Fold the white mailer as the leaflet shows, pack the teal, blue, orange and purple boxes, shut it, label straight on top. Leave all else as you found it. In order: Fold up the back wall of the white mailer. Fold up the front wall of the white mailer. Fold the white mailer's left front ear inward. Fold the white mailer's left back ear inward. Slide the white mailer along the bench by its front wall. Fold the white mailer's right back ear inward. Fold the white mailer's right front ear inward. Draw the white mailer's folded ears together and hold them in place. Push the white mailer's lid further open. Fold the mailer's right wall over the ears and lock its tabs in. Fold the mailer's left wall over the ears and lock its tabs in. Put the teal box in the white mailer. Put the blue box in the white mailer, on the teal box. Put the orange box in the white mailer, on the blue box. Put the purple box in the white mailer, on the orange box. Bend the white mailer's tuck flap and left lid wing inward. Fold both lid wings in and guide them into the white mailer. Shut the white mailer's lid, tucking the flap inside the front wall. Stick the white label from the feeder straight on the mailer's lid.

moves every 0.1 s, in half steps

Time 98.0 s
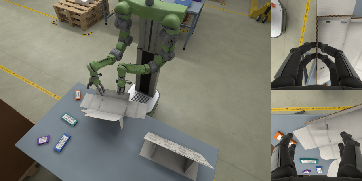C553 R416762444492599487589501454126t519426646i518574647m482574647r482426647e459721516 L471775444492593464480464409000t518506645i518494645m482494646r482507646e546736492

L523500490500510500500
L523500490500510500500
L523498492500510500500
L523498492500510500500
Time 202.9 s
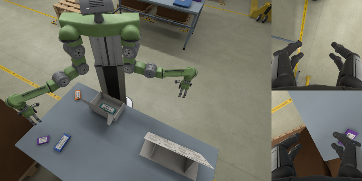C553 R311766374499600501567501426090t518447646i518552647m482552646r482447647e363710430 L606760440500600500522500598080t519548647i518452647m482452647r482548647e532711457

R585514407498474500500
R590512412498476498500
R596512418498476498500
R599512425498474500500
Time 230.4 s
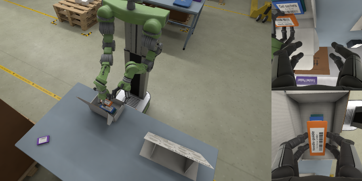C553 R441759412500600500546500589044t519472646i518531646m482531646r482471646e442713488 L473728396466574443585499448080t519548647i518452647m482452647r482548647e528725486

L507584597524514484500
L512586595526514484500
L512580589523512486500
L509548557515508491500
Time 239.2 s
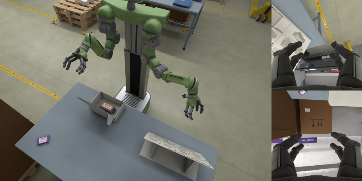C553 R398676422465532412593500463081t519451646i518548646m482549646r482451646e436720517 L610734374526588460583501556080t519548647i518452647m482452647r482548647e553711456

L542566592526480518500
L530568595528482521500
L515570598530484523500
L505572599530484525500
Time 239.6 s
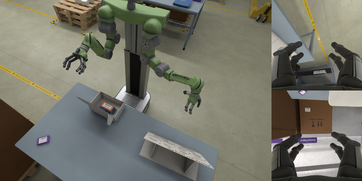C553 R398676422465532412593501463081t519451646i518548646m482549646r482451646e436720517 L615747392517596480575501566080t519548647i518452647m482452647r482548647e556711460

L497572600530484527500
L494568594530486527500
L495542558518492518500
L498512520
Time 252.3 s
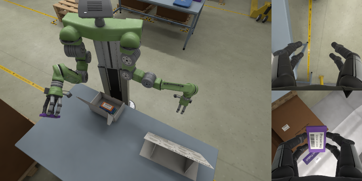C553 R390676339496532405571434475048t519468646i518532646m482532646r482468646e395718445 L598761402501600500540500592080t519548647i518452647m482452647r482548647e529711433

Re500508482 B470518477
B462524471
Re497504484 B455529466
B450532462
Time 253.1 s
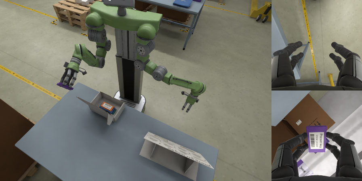C553 R397676392475531408564434460048t519468646i518532646m482532646r482468646e422719488 L613761406500600500560500580080t519548647i518452647m482452647r482548647e551711450

B454530464
B460525469
B468520476
B477514483
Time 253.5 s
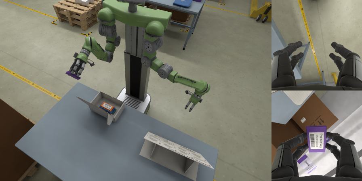C553 R404675411467531411561435455048t519468646i518532646m482532646r482468646e437719506 L620761407500600499566500575080t519548647i518452647m482452647r482548647e561711456

B487508490
hold
hold
R494502497
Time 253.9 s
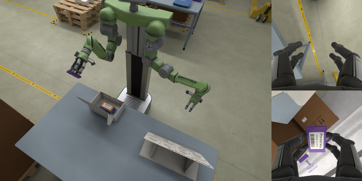C553 R403676413466531411560434454048t519468646i518532646m482532646r482468646e440719509 L620761406500600500567500574080t519548647i518452647m482452647r482548647e563711457

hold
hold
hold
hold
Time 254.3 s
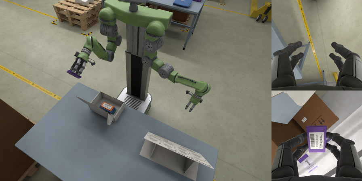C553 R404676413466531411560435454048t519468646i518532646m482532646r482468646e440719509 L620761406500600500567500574080t519548647i518452647m482452647r482548647e564711457

hold
hold
hold
R511538491519488514500
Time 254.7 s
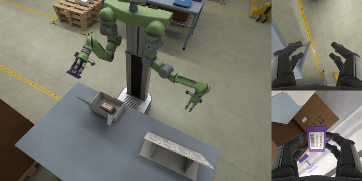C553 R403677412467532411561436454048t519468646i518532646m482532646r482468646e440719509 L620761406500600500567500574080t519548647i518452647m482452647r482548647e564711457

R522578480536478525500
R526592476542472530500
R528590478542470530500
R528588482542468528500
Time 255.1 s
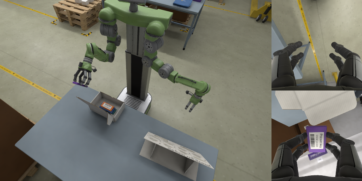C553 R410697407475553419582468454048t519468646i518532646m482532646r482468646e441720508 L620761406500600500567500574080t519548647i518452647m482452647r482548647e564711457

R529584487540466528500
R529580491540464528500
R531578493538462525500
R532576497536460523500
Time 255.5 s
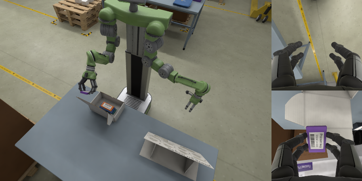C553 R417716405483571432596497474048t519468646i518532646m482532646r482468646e441720506 L620761406500600500567500574080t519548647i518452647m482452647r482548647e564711457

R532574499536458521500
R532570501536456521500
R532568503534456519500
R534564507533456517500
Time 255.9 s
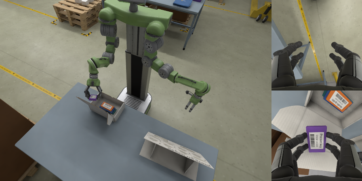C553 R424732405491585448598515508048t519468646i518532646m482532646r482468646e442720502 L620761406500600500567500574080t519548647i518452647m482452647r482548647e564711457

R533560509533454517500
R533558511533452515500
R533556513531452513500
R533552513529450511500
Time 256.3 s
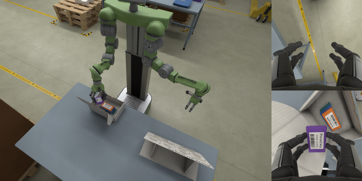C553 R432745407496595468586519547048t519468646i518532646m482532646r482468646e443719497 L620761406500600500567500574080t519548647i518452647m482452647r482548647e564711457

R531546515529450509500
R531544517532450507500
R530542519530450505500
R532538519528448502500
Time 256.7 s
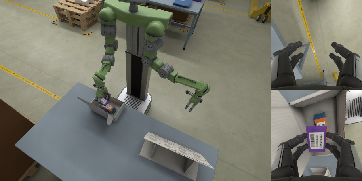C553 R439755411500599490561508579048t519468646i518532646m482532646r482468646e444717492 L620761406500600500567500574080t519548647i518452647m482452647r482548647e564711457

R528534519528452502500
R517520512518470502500
hold
hold
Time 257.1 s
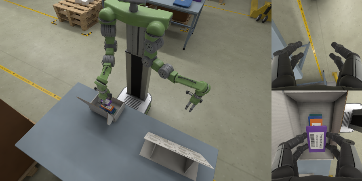C553 R443759413500600501545500589048t519468646i518532646m482532646r482468646e445715488 L620761406500600500567500574080t519548647i518452647m482452647r482548647e564711457

hold
hold
R498524500
R498550498
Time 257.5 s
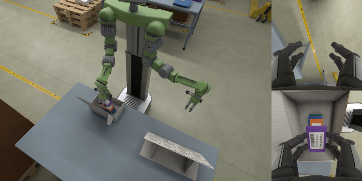C553 R442763413500600501545499589048t519468646i518532646m482532646r482468646e445717488 L620761406500600500567500574080t519548647i518452647m482452647r482548647e564711457

R498564498
R498560498498502500500
R498538502
hold
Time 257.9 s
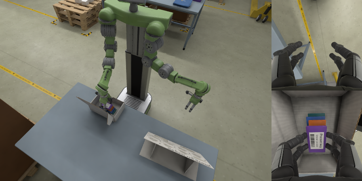C553 R442773412500600501546499589048t519468646i518532646m482532646r482468646e445722488 L620761406500600500567500574080t519548647i518452647m482452647r482548647e564711457

hold
hold
hold
R500504502
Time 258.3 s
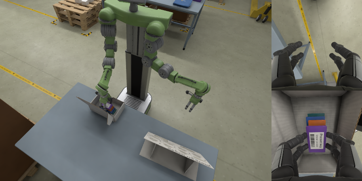C553 R442773412500600500546500589048t519468646i518532646m482532646r482468646e445723489 L620761406500600500567500574080t519548647i518452647m482452647r482548647e564711457

R500508502
R498508502
R498508502
R500510502
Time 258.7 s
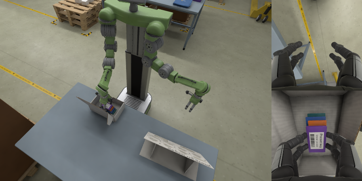C553 R442776412500600500546500589048t519468646i518532646m482532646r482468646e445723489 L620761406500600500567500574080t519548647i518452647m482452647r482548647e564711457

R500508502
R500498504
hold
hold
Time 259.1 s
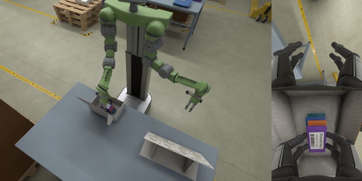C553 R442776412500600500546500589048t519468646i518532646m482532646r482468646e445724489 L620761406500600500567500574080t519548647i518452647m482452647r482548647e564711457

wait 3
Rt500513497i500481495m500482496r500518496
Rt500505499i500493499m500493499r500507499
Rt500499500i500501500m500501500r500499500
Rt500499500i500501500m500501500r500499500
Rt500498500i500501500m500501500r500499500
Rt500498500i500501500m500502500r500498500
Rt500495500i500505500m500505500r500495500
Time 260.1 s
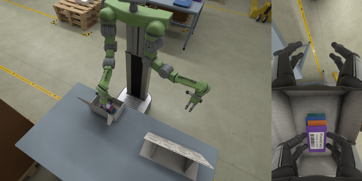C553 R442776412500600500546500589054t519465646i518535646m482535646r482465646e445724489 L620761406500600500567500574080t519548647i518452647m482452647r482548647e564711457

Rt500495500i500506500m500505500r500494500
Ri500504500r500496500
hold
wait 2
R500472502 L506466460487506489500t500506500i500494500m500494500r500507500
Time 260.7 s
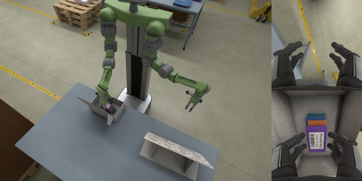C553 R442776412500600500546500589063t519461646i518539646m482539646r482461646e445724489 L620761406500600500567500574080t519548647i518452647m482452647r482548647e564711457

R500444502t500503500i500497500m500497500r500503500 L509436419476512476500t500512500i500489500m500488500r500512500
R497434506498504500500t500508500i500492500m500492500r500508500 L509424402472514471500t500516500i500484500m500483500r500517500
R491438511496512500500t500512500i500488500m500488500r500512500 L505426402470514473500t500518500i500482500m500482500r500518500
R482450520490526499500t500512500i500488500m500488500r500512500 L497426403470516475500i500484500m500485500r500516500
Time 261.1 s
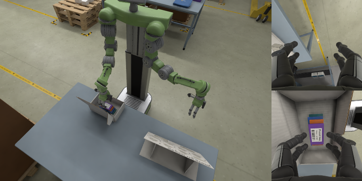C553 R442763413500600498549502587049t519468646i518533646m482533646r482467646e445718489 L623747385517596480574501567113t519565647i518436647m482435647r482565647e563711452

R475464530486538499500t500503499i500494499m500494499r500506499 L484426404472516475500r500509499
R471478538484548497500t500501500i500499500m500499500r500501500 L468428407474518478500t500505500
R466488541482554496500t500501500i500498500m500498500r500502500 L454430410474518482500t500503500m500499500
R466490543480554494500t500509499i500489498m500490498r500510498 L444434411475520484500
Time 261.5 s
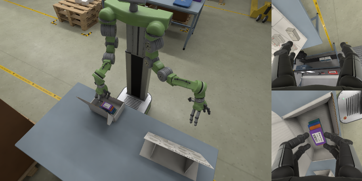C553 R436758419499599487572509568039t519472646i518527646m482527646r482473646e444720502 L618733366527588462581500558126t519573647i518426647m482426647r482573647e560710447

R468488543478554494500t500501501i500499501m500499501r500501501 L435436416477520486500
R472488544481554492500t500502500i500496500m500496500r500504500 L427438421477520488500
R474486546481554492500t500497501i500504501m500503501r500497501 L420440427477522488500
R474484546479554490500t500499500 L411444436479522490500
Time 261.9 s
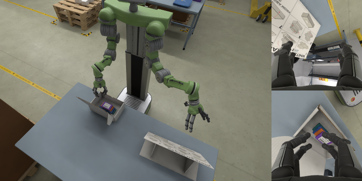C553 R429755429495596471596513526031t519476646i518522646m482523646r482477646e445723517 L601718345528576442590500543126t519574647i518426647m482426647r482574646e555709442

R474482548477554490500 L403446443481522492500
R476480548477552488500 L396450449480522494500
R480482544479546488500 L393456456482522494500
R485486537483538490500 L388462468484522497500
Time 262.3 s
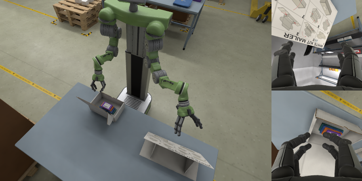C553 R424750438490590458599505486034t519475646i518525646m482524646r482476646e448724533 L579707333521566428596500528126t519574647i518426647m482426647r482574646e548709439

R490488527489528493500 L384464476486524497500
R493492515492516495500 L381470485488524499500
R495498508 L378476495488524499500
L377482505490524499500
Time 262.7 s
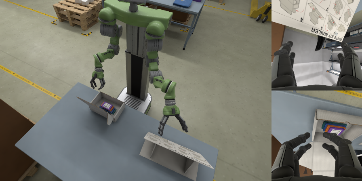C553 R422749441487588454596500472034t519475646i518525646m482524646r482476646e450724538 L553701329509559420599500512126t519574647i518426647m482426647r482574646e540711440

R500500504500500500500 L378486515494524499500
L379494527496524502500
L380500537498524502500
L385508546500524500500
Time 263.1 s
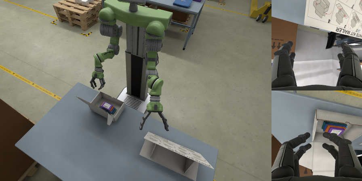C553 R422749442487588454596500472034t519475646i518525646m482524646r482476646e450724539 L526700333495556417600500494126t519574647i518426647m482426647r482574646e533713445

L391514554502526500500
L398522565504526500500
L403528574506524501500
L410534580508522499500
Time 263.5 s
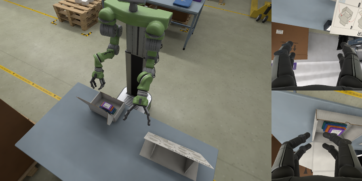C553 R422749442487588454596500472034t519475646i518525646m482524646r482476646e450724539 L502704347481558421597500476126t519574647i518426647m482426647r482574646e528717454

L420540585510522497500
L432544592512524497500
L441552597514522497500
L451558598516520495500
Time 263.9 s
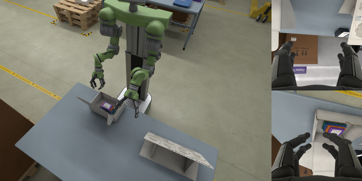C553 R422749442487588454596500472034t519475646i518525646m482524646r482476646e450724538 L486714367470564429592500461126t519574647i518426647m482426647r482574646e528721467

L461562601517520493500
L475566600519520490500
L487572599521518488500
L499578598523514488500
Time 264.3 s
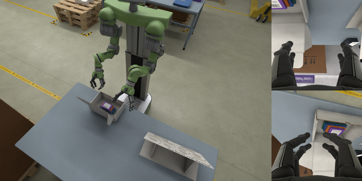C553 R422749442487588454596500472034t519475646i518525646m482524646r482476646e450724538 L480728389466574442586499449126t519574647i518426647m482426647r482574646e533724480

L507584597525514486500
L510584595526514484500
L510580587523512486500
L509550555515506491500
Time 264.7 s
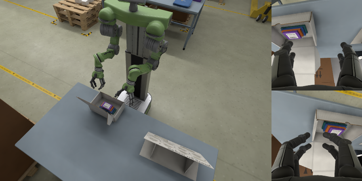C553 R422749442487588454596500472034t519475646i518525646m482524646r482476646e450724538 L481746409470586458581500441126t519574647i518426647m482426647r482574646e541724491

hold
L502504502
Re497522490 Le489526485
hold
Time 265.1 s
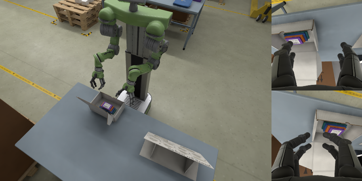C553 R422749442487588454596500472034t519475646i518525646m482524646r482476646e450726538 L482748412471587461580500440126t519574647i518426647m482426647r482574646e542725492

Le491516489
Le493512491
hold
hold
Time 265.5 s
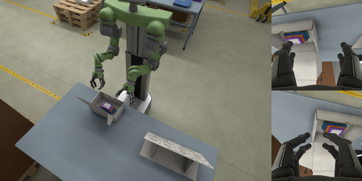C553 R422749442487588454596500472034t519475646i518525646m482524646r482476646e450727537 L482748411471587461580500440126t519574647i518426647m482426647r482574646e541727491

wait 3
L500500500
hold
hold
R502498500 L500498500
R502488500e500490500 L500488500e498492498
R500472502e500474500 L500472502e498476498
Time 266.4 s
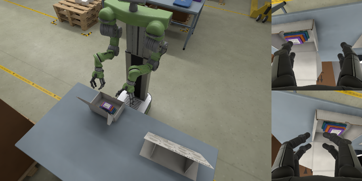C553 R422748442487588454596500472034t519475646i518525646m482524646r482476646e450726537 L482748411471587461580500440126t519574647i518426647m482426647r482574646e541727491

R500458502e500462498 L500458502e498464498
R500452502e498458498 L502454502e498458498
R500456500e500458498 L502456500e498458498
R500468500e500462502 L502466500e500460500
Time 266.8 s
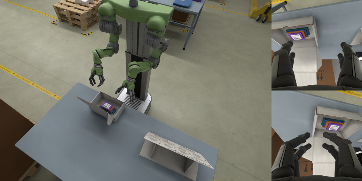C553 R422738442487588454596500472034t519475646i518525646m482524646r482476646e450718537 L482738411471587461580500440126t519574647i518426647m482426647r482574646e541718491

R502484502e502476504 Le502474502
R502496502
L500500502
hold
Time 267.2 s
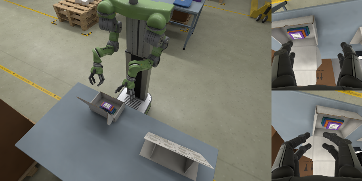C553 R422736442487588454596500472034t519475646i518525646m482524646r482476646e450715537 L482736411471587461580500440126t519574647i518426647m482426647r482574646e541715491

hold
R500480474509478507500 L515498469517494487500
R502460450521456516500 L526496432532486477500
R502454438523450516500 L515490401534486477500
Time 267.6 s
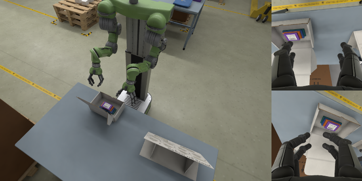C553 R423731435489591460599509493034t519475646i518525646m482524646r482476646e447712528 L485736402483595473584500445126t519574647i518426647m482426647r482574646e534711481

R502456438523450514500e475466399 L496490387530488481500e458468426
R503456442521450514500 L486490384521490486500
R507454448519452512500 L480488386519492488500
R508454453519454510500 L478486392515494491500
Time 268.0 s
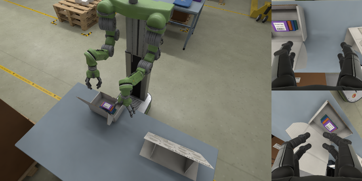C553 R423722423493596472593516532034t519475646i518525646m482524646r482476646e442703507 L482734377494599490587500451126t519574647i518426647m482426647r482574646e520698453

R510452453517452510500 L477488396510494495500
R510452451517452510500 L473490399507496495500
R511450449517450508500 L462492404504496496500
R511450447518448506500 L454492414502498498500
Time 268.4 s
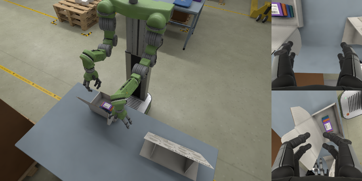C553 R426712411496599484574514566034t519475646i518525646m482524646r482476646e440689490 L476732356498600498589501454126t519574647i518426647m482426647r482574646e510685429

R509450445518448506500 L452494435
R505454442516452503500 L458496458
R496466437510464503500e489442421 L472498479e485492483
R482484428506476501500e485458418 L484500495e487502485
